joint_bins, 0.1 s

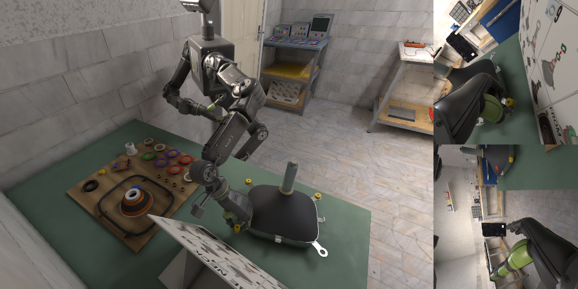R joints 40 -9 -90 95 -66 48 -118, 14 257 173, -94 11 34, -12 80 -59, 96, tips 15 -12 123, 21 106 124, 4 106 125, -13 107 122, -28 104 102. L joints 19 94 -49 61 74 -81 119, 185 784 56, 0 -1 -100, 81 -59 1, 8, tips 15 -30 124, 16 -62 126, 7 -44 70, -10 -40 61, -21 -40 55. Torso joints 379. Base. Camera 339 1089 650, -24 -75 -62, -95 32 -3

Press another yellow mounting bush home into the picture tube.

128 128 128 128 128 128 128 255 128 128 128 128 128 128 128 128 128 128 128 128 128 128 128 128 128 128 128 128 128 128 0 128 128 128 128 128 128 128 128 127 128 127 127 128 128 128 128 128 128 128
